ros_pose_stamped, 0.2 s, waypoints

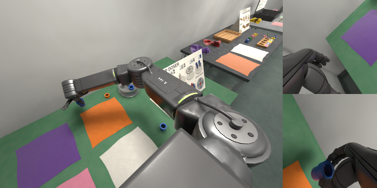R 639 -30 970, 7 -20 -98, 95 30 1, 32, tips 13 16 104, 20 61 105, 5 60 105, -9 36 47, -18 35 43. L 369 433 1000, 0 0 -100, -100 0 0, 81, tips 13 10 103, 18 -89 104, 3 -90 105, -11 -90 102, -24 -88 86. Base. Head -40 48. Camera 114 -48 1467, 51 -43 -74, -64 -77 0
right_pose: {position: {x: 0.6392, y: -0.0300, z: 0.9703}, orientation: {x: 0.590, y: 0.801, z: -0.058, w: 0.088}}
right_gripper: {position: 0.0316}
right_thumb: {thumb_x: 0.0126, thumb_y: 0.0161, thumb_z: 0.1043}
right_index: {index_x: 0.0197, index_y: 0.0611, index_z: 0.1054}
right_middle: {middle_x: 0.0045, middle_y: 0.0595, middle_z: 0.1049}
right_ring: {ring_x: -0.0089, ring_y: 0.0359, ring_z: 0.0469}
right_little: {little_x: -0.0184, little_y: 0.0350, little_z: 0.0426}
left_pose: {position: {x: 0.3690, y: 0.4328, z: 0.9999}, orientation: {x: 0.707, y: -0.707, z: 0.000, w: 0.002}}
left_gripper: {position: 0.0806}
left_thumb: {thumb_x: 0.0126, thumb_y: 0.0103, thumb_z: 0.1033}
left_index: {index_x: 0.0177, index_y: -0.0890, index_z: 0.1043}
left_middle: {middle_x: 0.0034, middle_y: -0.0895, middle_z: 0.1052}
left_ring: {ring_x: -0.0106, ring_y: -0.0901, ring_z: 0.1021}
left_little: {little_x: -0.0237, little_y: -0.0879, little_z: 0.0857}
base: {forward: 0.0000, left: 0.0000, turn_left: 0.000}
head: {pan: -0.696, tilt: 0.839}

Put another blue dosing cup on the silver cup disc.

right_pose: {position: {x: 0.6253, y: -0.0938, z: 0.9766}, orientation: {x: 0.610, y: 0.785, z: -0.064, w: 0.084}}
right_gripper: {position: 0.0169}
right_thumb: {thumb_x: 0.0145, thumb_y: 0.0398, thumb_z: 0.0974}
right_index: {index_x: 0.0183, index_y: 0.0479, index_z: 0.1023}
right_middle: {middle_x: 0.0045, middle_y: 0.0487, middle_z: 0.1011}
right_ring: {ring_x: -0.0086, ring_y: 0.0358, ring_z: 0.0471}
right_little: {little_x: -0.0178, little_y: 0.0342, little_z: 0.0431}
left_pose: {position: {x: 0.3690, y: 0.4330, z: 0.9999}, orientation: {x: 0.707, y: -0.707, z: 0.000, w: 0.001}}
base: {forward: 0.0000, left: -0.0002, turn_left: 0.000}
